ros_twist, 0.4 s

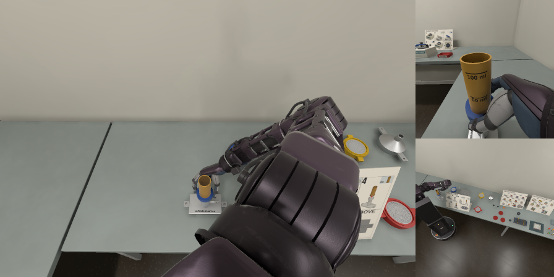R 273 -267 971, -23 62 -75, 94 34 -1, 56, tips 13 3 105, 20 72 105, 6 72 105, -9 36 47, -18 35 42. Base. Head -52 53. Camera 96 -62 1642, 38 -47 -80, -78 -62 0

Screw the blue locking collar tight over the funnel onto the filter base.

twist: {linear: {x: -0.001, y: 0.000, z: 0.001}, angular: {x: 0.02, y: 0.01, z: 0.51}}
gripper: {position: 0.071}
thumb: {thumb_x: 0.000, thumb_y: -0.012, thumb_z: 0.000}
index: {index_x: 0.000, index_y: 0.021, index_z: 0.001}
middle: {middle_x: -0.002, middle_y: 0.021, middle_z: 0.000}
ring: {ring_x: 0.000, ring_y: -0.006, ring_z: 0.013}
little: {little_x: -0.001, little_y: -0.002, little_z: 0.008}
cmd_vel: {linear: {x: 0.000, y: 0.000}, angular: {z: 0.000}}
head: {pan: 0.00, tilt: 0.00}
